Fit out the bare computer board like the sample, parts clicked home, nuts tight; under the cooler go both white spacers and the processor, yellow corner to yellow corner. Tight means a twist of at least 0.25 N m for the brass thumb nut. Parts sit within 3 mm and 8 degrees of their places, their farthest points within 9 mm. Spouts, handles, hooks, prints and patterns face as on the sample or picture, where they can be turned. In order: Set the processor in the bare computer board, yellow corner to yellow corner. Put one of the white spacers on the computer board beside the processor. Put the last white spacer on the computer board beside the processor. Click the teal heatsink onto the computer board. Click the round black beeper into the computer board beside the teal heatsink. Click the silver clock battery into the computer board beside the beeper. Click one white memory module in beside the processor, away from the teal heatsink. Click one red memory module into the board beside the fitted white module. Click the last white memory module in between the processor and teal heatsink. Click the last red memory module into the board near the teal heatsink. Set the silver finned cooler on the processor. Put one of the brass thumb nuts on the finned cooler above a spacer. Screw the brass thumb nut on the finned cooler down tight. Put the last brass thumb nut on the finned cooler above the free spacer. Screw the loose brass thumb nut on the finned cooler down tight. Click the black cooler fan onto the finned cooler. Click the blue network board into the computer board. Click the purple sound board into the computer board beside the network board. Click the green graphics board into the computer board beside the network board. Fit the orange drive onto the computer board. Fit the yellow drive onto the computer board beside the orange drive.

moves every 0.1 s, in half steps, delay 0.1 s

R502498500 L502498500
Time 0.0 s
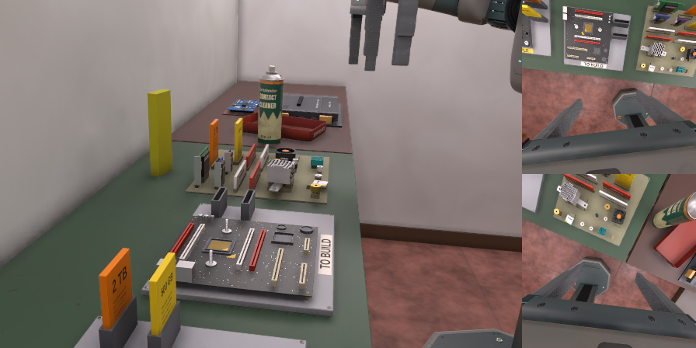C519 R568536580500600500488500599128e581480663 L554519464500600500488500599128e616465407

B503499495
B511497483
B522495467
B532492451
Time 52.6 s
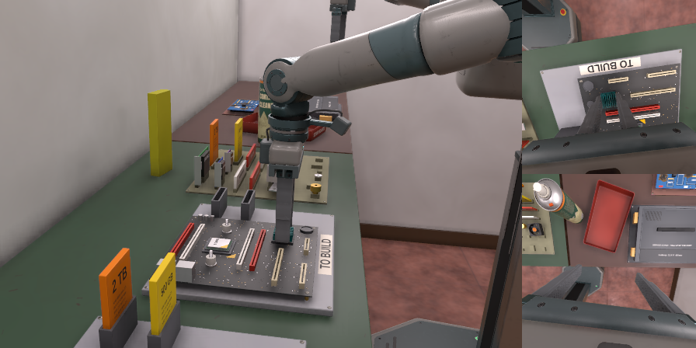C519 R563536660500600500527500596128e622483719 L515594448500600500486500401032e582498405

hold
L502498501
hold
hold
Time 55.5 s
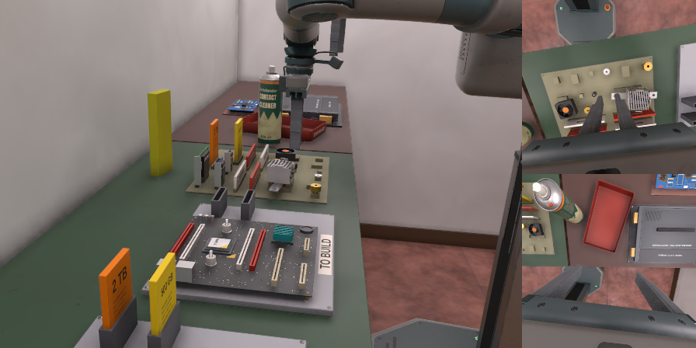C519 R563536660500600500527500596128e622483720 L526581547500600499485499401028e523492468

L506552537
L505544516
L501526503
hold
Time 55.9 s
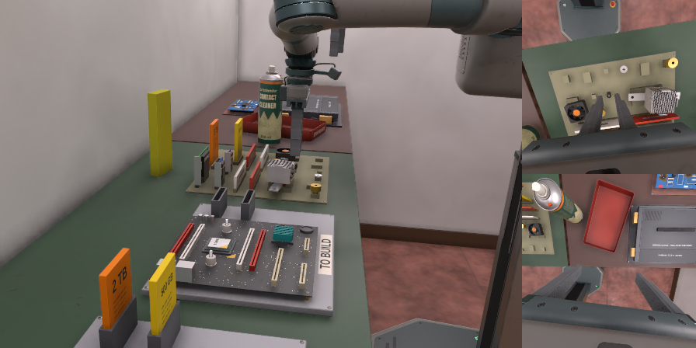C519 R563536660500600500527500596128e622483720 L526590554500600499485499401028e521498474

hold
hold
hold
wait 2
L502498496
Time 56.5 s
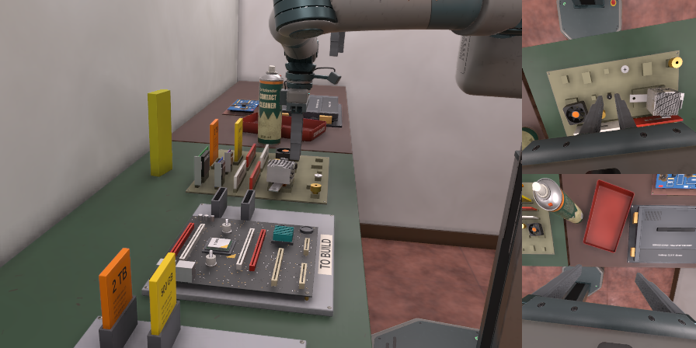C519 R563536660500600500527500596128e622483720 L526591554500600500485500401028e521498473

hold
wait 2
L501506498
L501514498
L502522496
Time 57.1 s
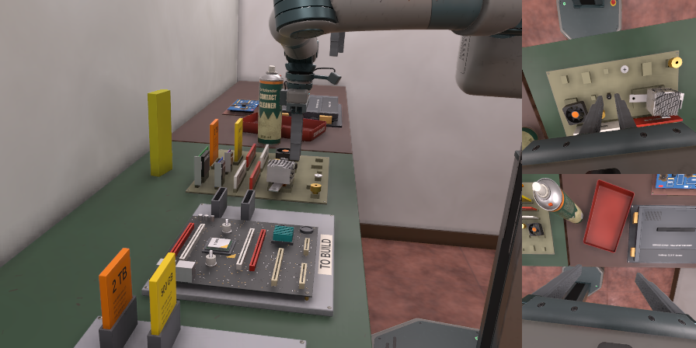C519 R563536660500600500527500596128e622483720 L526592554500600500485500401028e521499473

L502526496
L501524498
L501520498e498508508
L500512500
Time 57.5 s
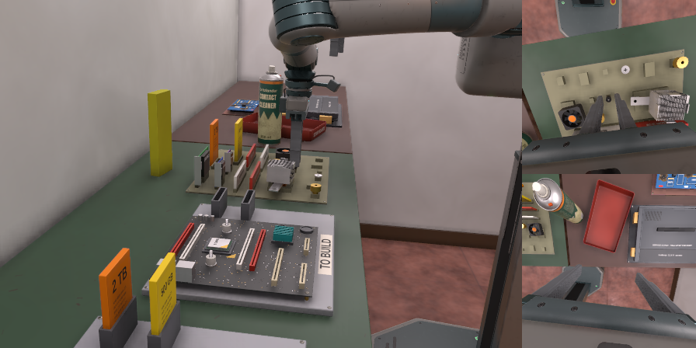C519 R563536660500600500527500596128e622483720 L526596554500600500485500401028e521501474

hold
hold
L504500497500498500473
hold
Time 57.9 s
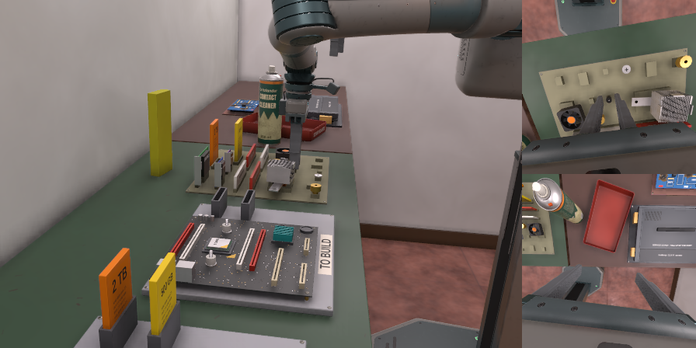C519 R563536660500600500527500596128e622483719 L526597554500600500485500401028e521501474

hold
L501498498
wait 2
L501486498
L501470498
L502444492
